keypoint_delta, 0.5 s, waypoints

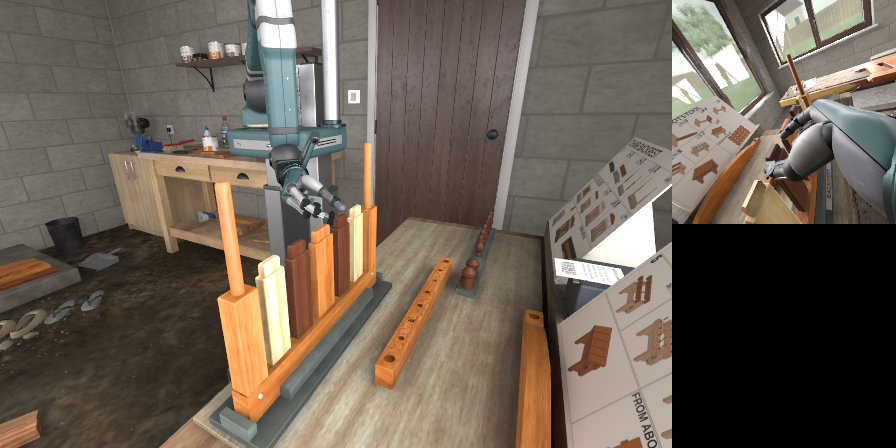R -14 184 572, 78 40 -48, -52 -3 -85, 27, tips 16 17 124, 16 76 126, 6 44 74. Base. Camera 1199, -1 34 94, 100 2 0

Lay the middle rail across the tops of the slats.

R608416447449585581479591591t500510499i500490499m500500499 B500500500
